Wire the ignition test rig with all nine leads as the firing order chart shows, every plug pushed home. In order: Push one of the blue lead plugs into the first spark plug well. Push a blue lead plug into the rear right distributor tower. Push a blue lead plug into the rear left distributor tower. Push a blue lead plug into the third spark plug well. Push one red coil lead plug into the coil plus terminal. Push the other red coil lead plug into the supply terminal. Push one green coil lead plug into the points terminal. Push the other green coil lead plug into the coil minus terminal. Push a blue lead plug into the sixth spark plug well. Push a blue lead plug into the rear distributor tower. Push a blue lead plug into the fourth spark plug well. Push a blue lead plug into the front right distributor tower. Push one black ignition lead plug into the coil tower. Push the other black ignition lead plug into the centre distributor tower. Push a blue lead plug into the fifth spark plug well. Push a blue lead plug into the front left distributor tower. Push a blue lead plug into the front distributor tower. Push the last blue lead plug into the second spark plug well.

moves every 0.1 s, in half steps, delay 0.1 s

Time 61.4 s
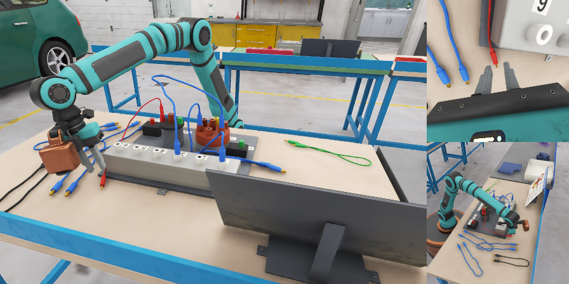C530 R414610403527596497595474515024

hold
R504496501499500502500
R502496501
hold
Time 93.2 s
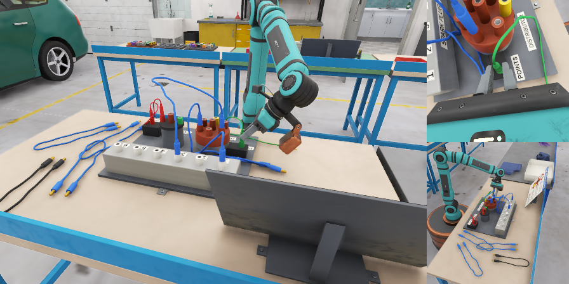C530 R523601441439577521532500595019

R557420483
R571396479498500493500
R575378477496500489500
R565366480493500478511
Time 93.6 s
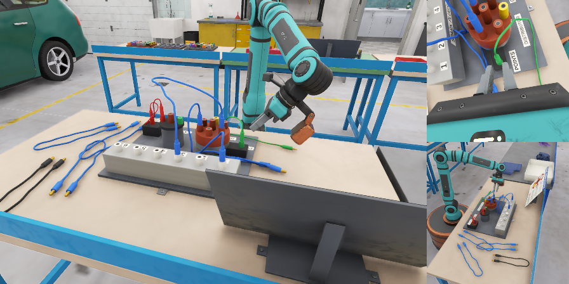C530 R532590438440577520532500595019

R549358486489500467500
R535376496485502456500
R526410507482502445500
R528462519478504436500
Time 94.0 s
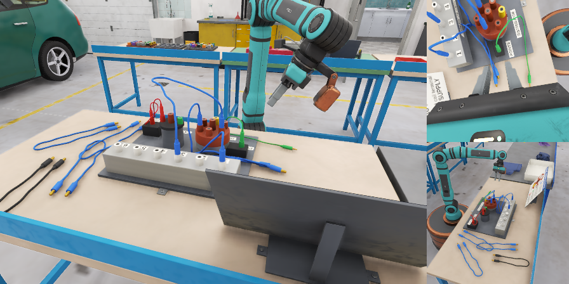C530 R542564434458590514532500595030

R532508530475506431500
R540550537475506431500
R547578540473508430500
R550598543473508430500
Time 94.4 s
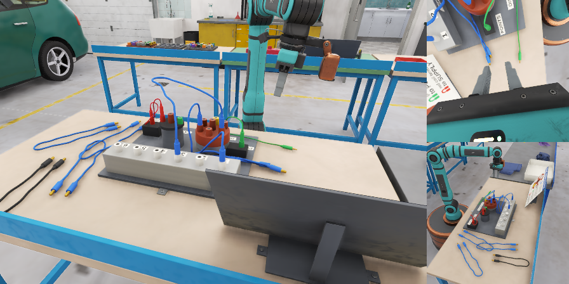C530 R549567439498600501535500594030

R552610544472508428500
R552618547471508430500
R552622547469510431500
R547620546471510436500
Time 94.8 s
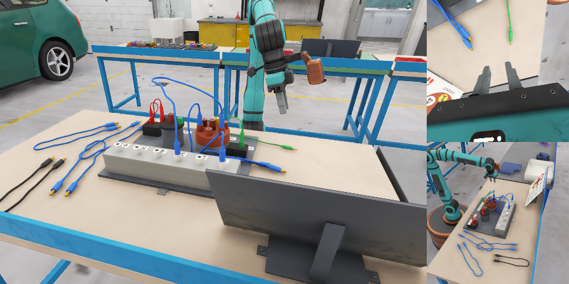C530 R558586447539591483539500592030

R543614542474508441500
R534596534479506453500
R524576524485504469500
R514550515492504482500
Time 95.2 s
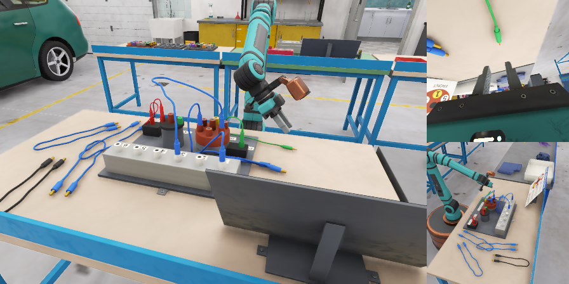C530 R565604453564571470543500590030

hold
hold
hold
hold
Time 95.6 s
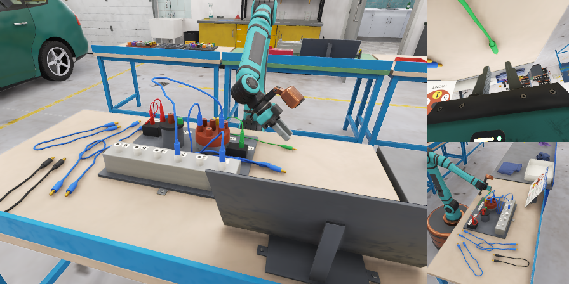C530 R567610454569564466545500589030

R502520501
R502540501498498499500
R502554501
R499548502
R500532503
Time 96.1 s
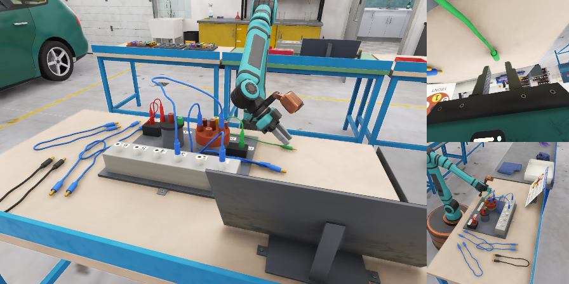C530 R567616454569564466544500590030

hold
hold
R500498503500500500470
hold
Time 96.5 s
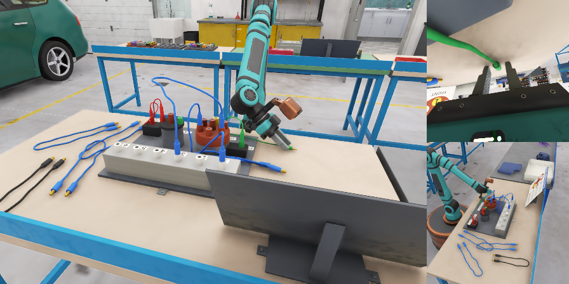C530 R567620454569564466544500590030

hold
hold
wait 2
R490482505
R475464513500496503500
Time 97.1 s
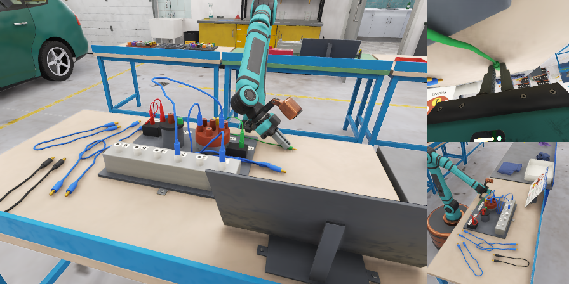C530 R567620454569564466544500590011

R441450531500492506500
R407452549503486508500
R376462565505482510500
R359470572505478510500
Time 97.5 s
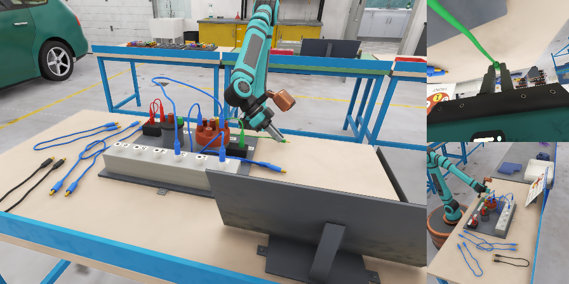C530 R558613459569565469540501591011

R353478576505476512500
R350480577505476512500
R350478574507474517500
R348472570506472518500
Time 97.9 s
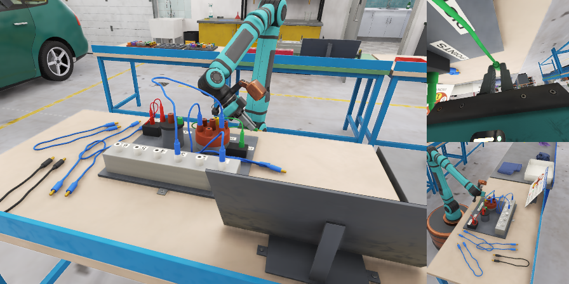C530 R530608473568571481526501596011

R347462561506468524500
R345454554505466528500
R347440540504460538500
R350430527502456544500
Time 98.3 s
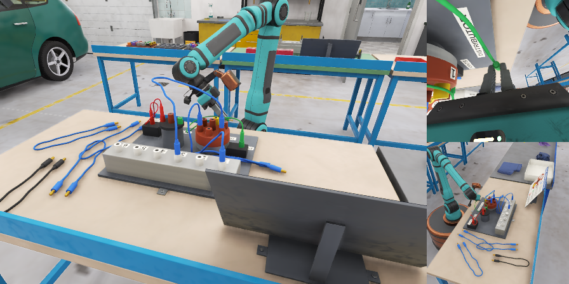C530 R506603483562579493510501599011

R367426507498456554500
R389430489495458561500
R417438471489462567500
R439446458484466571500
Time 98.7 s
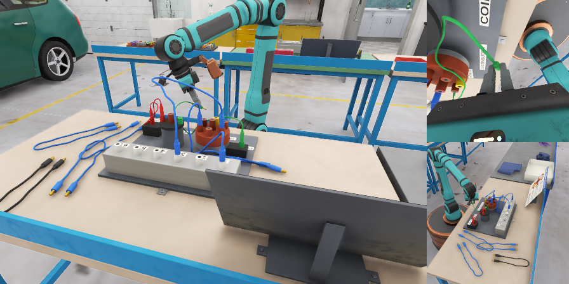C530 R480590485531595505481500598011

R459454449478472571500
R473460442476474571500
R482466435471476570500
R488470429468478570500
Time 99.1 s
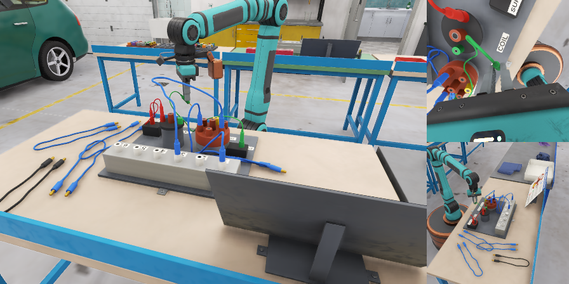C530 R472582476489599496464499593011

R490476423467480569500
R493482420468480565500
R496494425473484550500
R499504436480488533500
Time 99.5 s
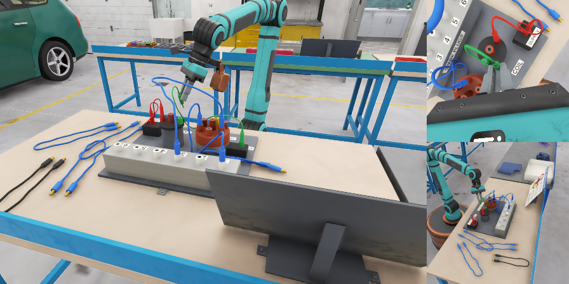C530 R470578463452584476454499589011

R501508459
R501504480495496506500
hold
hold
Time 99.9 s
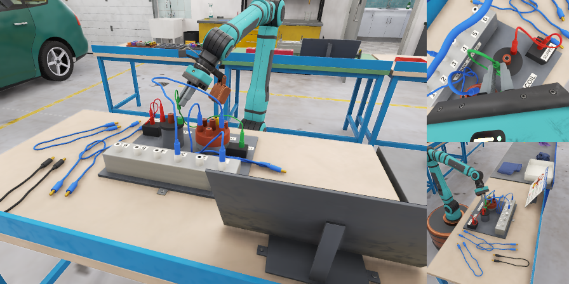C530 R469580456445577469451500587011

hold
R502504501502500501500
R502512501500500503500
R502516501
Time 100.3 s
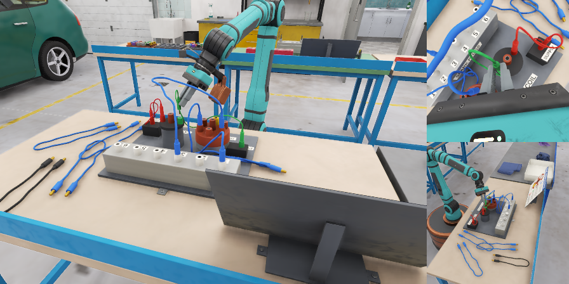C530 R469581456444577469450499587011

R500518503
R500518503
R500518503
R502512501
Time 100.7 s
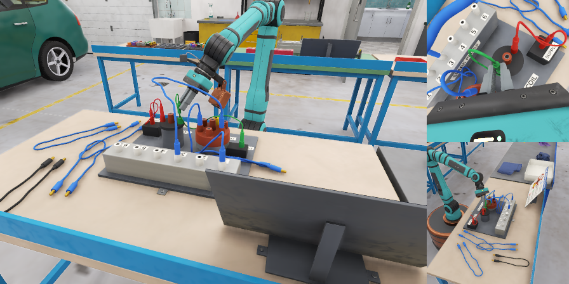C530 R469584456444577469450499587011

hold
hold
hold
R502512501501500498500
R499524502503500497500
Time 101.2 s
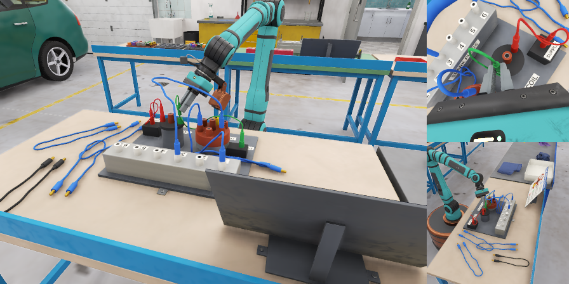C530 R469585456444576468450499587011

R499536502504500495500
R499536502504500495500
R499532502504500495500
R499528502
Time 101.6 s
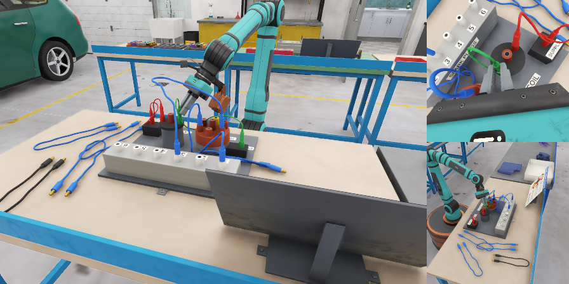C530 R469588456444576468450499587011

R500518503504500495500
R500506503503500497500
R500500503
R500496503501500498500
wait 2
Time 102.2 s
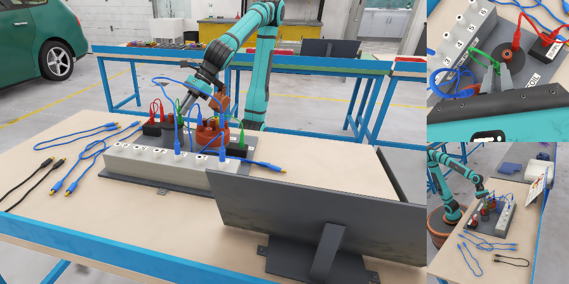C530 R469588456444577468450499587011

hold
R500496503502502501510
R500496503502502501508
R502496501
hold
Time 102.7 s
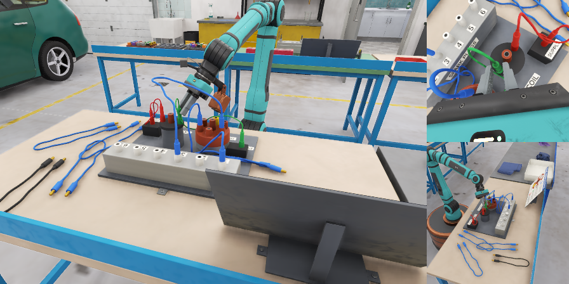C530 R469587456444577469451499587019

R509488505
R521472513
R540444524
R559416535
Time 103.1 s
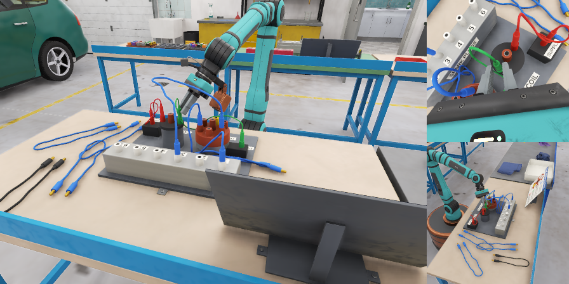C530 R471586456444577470451498587019

R574392543
R579376547
R564388545500512497511
R539418547502534491500
